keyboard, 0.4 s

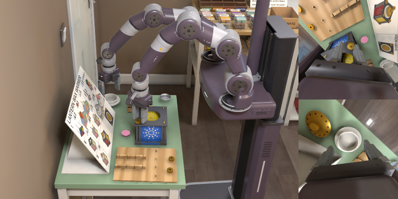R -180 1144 1755, 0 100 0, 68 0 73, 92. L -24 1067 1436, 0 100 0, -79 0 62, 34. Base. Camera 1213, 1 56 83, 100 -1 0

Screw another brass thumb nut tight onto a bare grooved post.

L> d24 r11 s21 q18 z3
